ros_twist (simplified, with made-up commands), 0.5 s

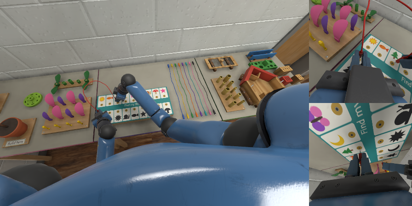R 511 152 92, 10 49 -87, -98 21 0, 11. L 440 274 88, 77 39 -50, 46 -89 0, 11. Base. Camera 92 -13 769, 45 -9 -89, -20 -98 0

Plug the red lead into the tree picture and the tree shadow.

right_twist: {linear: {x: 0.003, y: 0.001, z: -0.023}, angular: {x: 0.00, y: 0.00, z: 0.00}}
right_gripper: {position: 0.000}
left_twist: {linear: {x: 0.001, y: 0.000, z: -0.022}, angular: {x: 0.00, y: 0.02, z: 0.02}}
left_gripper: {position: 0.000}
cmd_vel: {linear: {x: 0.000, y: 0.000}, angular: {z: 0.000}}
